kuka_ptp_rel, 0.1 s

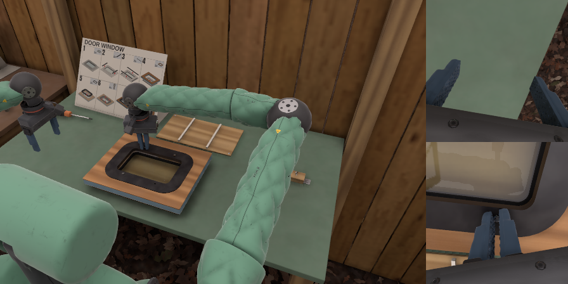R joints 107 21 -101 101 -76 82 -110, 723 79 67, 0 0 -100, -13 99 -1, 8. L joints 112 70 -99 118 -79 96 -54, 642 396 122, 0 0 -100, -98 22 0, 88. Torso joints 489. Base. Camera -175 -299 870, 76 11 -64, 14 -99 1

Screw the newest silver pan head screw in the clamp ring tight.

R: PTP_REL {A1 0.50, A2 -0.03, A3 -0.62, A4 0.05, A5 0.24, A6 -0.52, A7 11.02}
R: GRIP(0.0)
